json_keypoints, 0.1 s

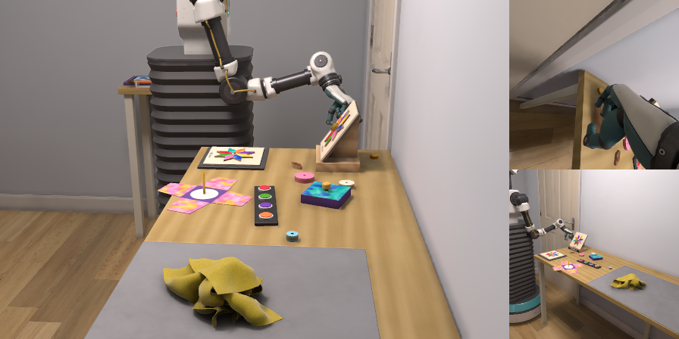R 451 -343 53, -18 -29 -94, 85 -53 0, 22, tips 16 21 106, 17 73 108, 7 43 74, -10 40 66, -21 39 59. Base. Camera 256 -2175 568, -4 94 -33, 100 4 -1
{"arm": {"points": [472.6, -308.1, 165.6, 433.3, -331.7, 52.8, 468.6, -353.8, 52.8], "thumb": [16.4, 21.3, 106.1], "index": [16.6, 72.7, 107.8], "middle": [6.6, 43.3, 74.1], "ring": [-10.2, 40.3, 66.0], "little": [-21.4, 39.4, 59.4]}, "base": [0.0, 0.0, 0.000]}

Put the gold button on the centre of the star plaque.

{"arm": {"points": [494.1, -327.2, 159.8, 451.9, -350.5, 47.9, 486.4, -374.8, 47.9], "thumb": [17.1, 21.4, 106.4], "index": [16.3, 73.4, 107.9], "middle": [6.6, 43.3, 74.2], "little": [-21.1, 39.5, 59.4]}, "base": [0.3, 0.0, 0.000]}
